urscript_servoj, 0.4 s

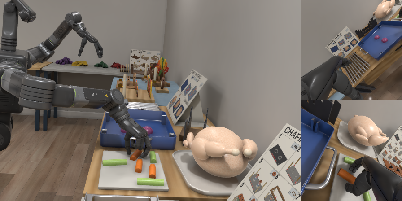R joints 101 76 -106 107 52 -68 77, 489 -448 888, 0 0 -100, 82 -57 0, 40, tips 15 19 124, 24 74 126, 6 74 125, -10 40 66, -21 39 60. L joints 104 64 -53 107 96 -98 20, 421 291 1183, 0 0 -100, -91 42 0, 96, tips 15 12 123, 21 -106 124, 4 -106 125, -13 -107 122, -28 -104 102. Torso joints 254. Base. Camera 113 -1554 1349, 35 91 -21, 94 -34 8
servoj([1.7569, 1.3276, -1.8567, 1.8737, 0.9007, -1.1794, 1.3395]) # right
rq_move(149) # right
set_thumb([0.015, 0.019, 0.124]) # right
set_index([0.024, 0.074, 0.126]) # right
set_middle([0.006, 0.074, 0.125]) # right
set_ring([-0.010, 0.040, 0.066]) # right
set_little([-0.021, 0.039, 0.060]) # right
servoj([1.8230, 1.1257, -0.9245, 1.8654, 1.6715, -1.7058, 0.3570]) # left
rq_move(0) # left
set_thumb([0.015, 0.012, 0.123]) # left
set_index([0.021, -0.106, 0.124]) # left
set_middle([0.004, -0.106, 0.125]) # left
set_ring([-0.013, -0.107, 0.122]) # left
set_little([-0.028, -0.104, 0.102]) # left
set_torso([0.254])
set_base([0.000, 0.000, 0.0000])

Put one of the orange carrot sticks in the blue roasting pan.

servoj([1.7542, 1.3274, -1.8575, 1.8734, 0.8976, -1.1774, 1.3426]) # right
rq_move(195) # right
set_thumb([0.015, 0.030, 0.124]) # right
set_index([0.024, 0.062, 0.126]) # right
set_middle([0.006, 0.063, 0.125]) # right
set_ring([-0.010, 0.040, 0.067]) # right
